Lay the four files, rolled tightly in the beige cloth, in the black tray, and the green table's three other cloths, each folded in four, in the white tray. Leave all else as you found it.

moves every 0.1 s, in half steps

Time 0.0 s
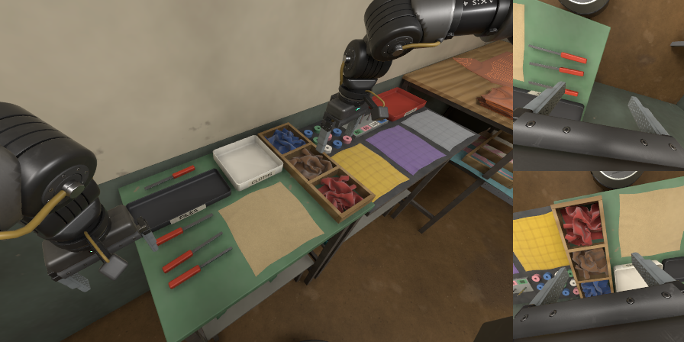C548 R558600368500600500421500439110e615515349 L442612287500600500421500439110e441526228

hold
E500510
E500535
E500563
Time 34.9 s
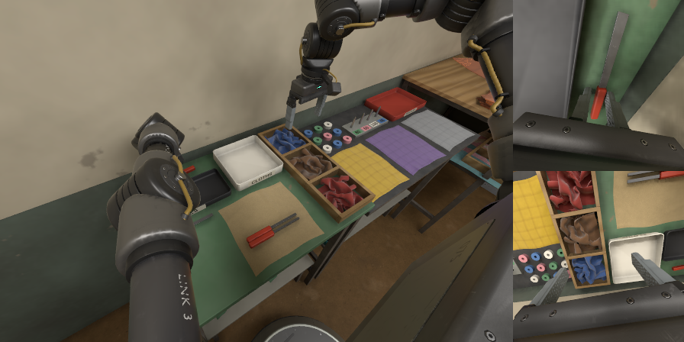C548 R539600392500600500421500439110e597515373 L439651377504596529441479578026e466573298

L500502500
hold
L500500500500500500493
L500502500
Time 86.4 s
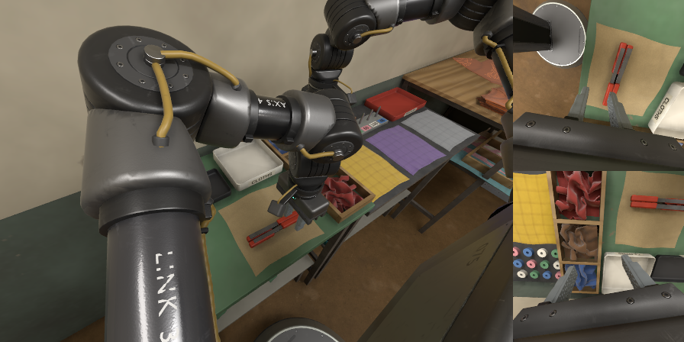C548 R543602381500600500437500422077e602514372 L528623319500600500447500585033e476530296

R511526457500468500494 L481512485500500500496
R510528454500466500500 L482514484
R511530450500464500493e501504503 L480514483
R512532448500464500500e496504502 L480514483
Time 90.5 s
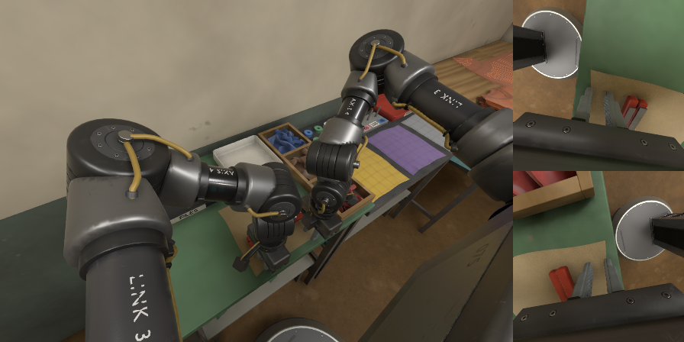C548 R546653327500600500553500415021e566549373 L512653306500600500447500585019e461553294

R500504500498498499496 L500504500500498500497
L497504501
R499504502500500500490 L496504502500500500497
R498504503500500500490 L495504504
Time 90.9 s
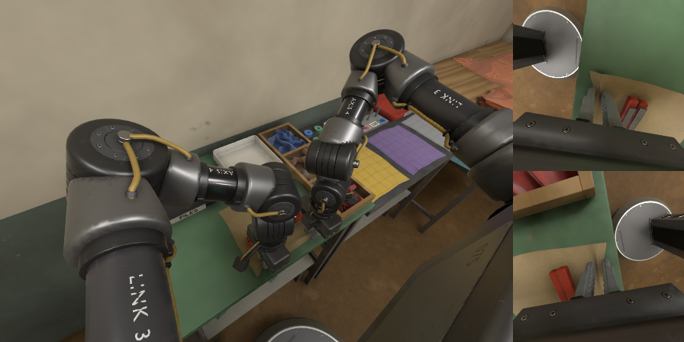C548 R546653327500600500554500416011e566549373 L512653306500600500446500584014e461553294

R497504505500500500497 L497504505500500500496
R497504505 L497506505
R497504505500500500497 L497506505500500500497
R496504507500500500497 L494504506
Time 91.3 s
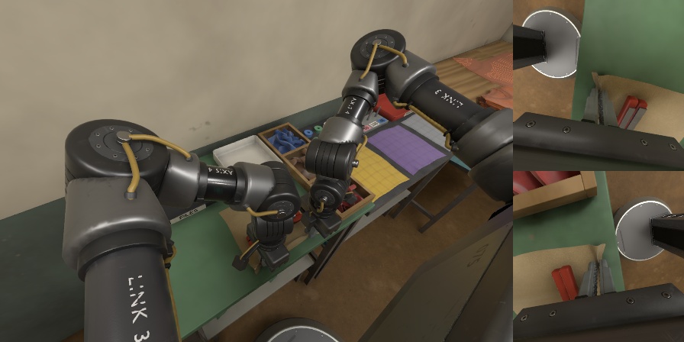C548 R546653327500600500554500416006e567549374 L512653307500600500446500584004e461553294

R496506507500500500495 L494504506500500500495
L494506506
R497504505
L495506504
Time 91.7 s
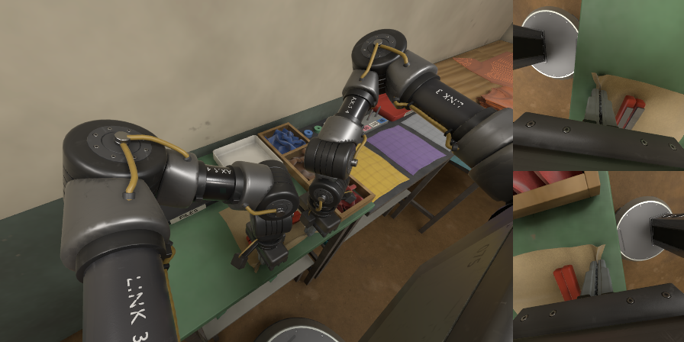C548 R545653328500600500554499416001e567549374 L512653307500600500446500584002e460553294

hold
L496504502
hold
R499506502
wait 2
R498502503 L496500502
R498496503498502499500 L495494504498500499500
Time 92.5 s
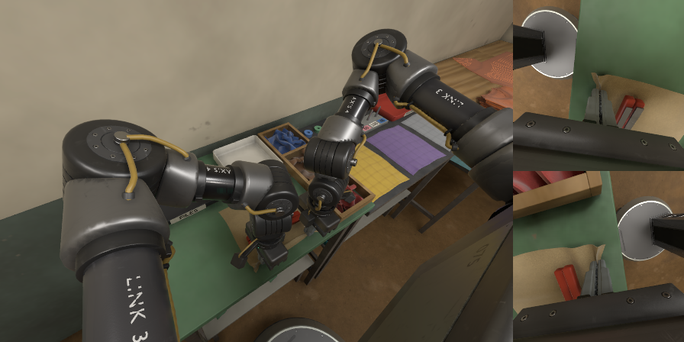C548 R545653328500600500554500416001e567549374 L511653308500600500446500584002e460553294

R497488505497502498500 L497486505497500498500
R497480505497502498500 L497480505494500498500
R498480503495500497500 L498480503494500498500
R497482505493500496500 L497482505493500496500
